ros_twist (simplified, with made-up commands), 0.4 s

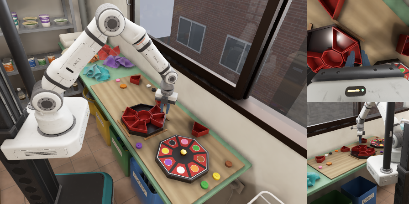R 585 120 916, 0 0 -100, 91 -41 0, 20. Base. Camera 397 -691 1601, 12 79 -61, 99 -10 6

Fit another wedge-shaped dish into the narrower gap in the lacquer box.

twist: {linear: {x: 0.033, y: 0.214, z: -0.003}, angular: {x: -0.01, y: 0.00, z: -0.98}}
gripper: {position: 0.020}
cmd_vel: {linear: {x: 0.000, y: 0.000}, angular: {z: 0.000}}
